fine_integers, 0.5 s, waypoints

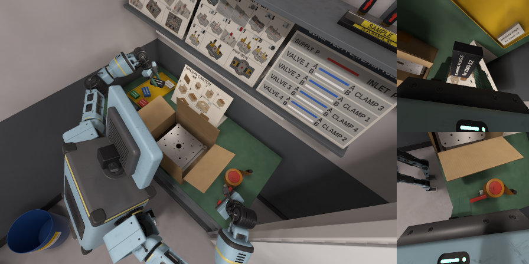R 439 -321 1137, 12 54 -84, 97 13 22, 0. L 550 506 1074, 27 -33 -91, 79 61 1, 48. Base. Camera 172 -348 2038, 36 35 -87, 82 -56 11
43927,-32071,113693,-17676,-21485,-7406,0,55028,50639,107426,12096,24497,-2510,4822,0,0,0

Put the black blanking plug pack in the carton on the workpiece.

43927,-32070,113710,-17680,-21489,-7409,0,49219,32918,108461,15669,22539,-3560,3800,-4,-8,2
